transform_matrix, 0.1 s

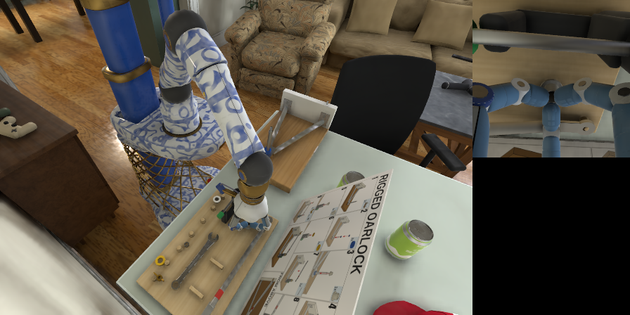R 490 -249 775, 0 1 -100, 49 87 0, 8, tips 0 -11 131, 10 6 131, -11 6 133. Base. Camera 606 -550 1407, -32 59 -74, 87 49 2
matrix: -0.869 0.495 -0.004 0.490 0.495 0.869 0.006 -0.249 0.007 0.003 -1.000 0.775; gripper: 0.008; thumb: 0.000 -0.011 0.131; index: 0.010 0.006 0.131; middle: -0.011 0.006 0.133
base: 0.000 0.000 0.000

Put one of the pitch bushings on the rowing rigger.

matrix: -0.869 0.495 -0.005 0.485 0.495 0.869 0.007 -0.241 0.008 0.003 -1.000 0.772; gripper: 0.009; thumb: 0.000 -0.012 0.133; index: 0.011 0.006 0.132; middle: -0.011 0.007 0.132
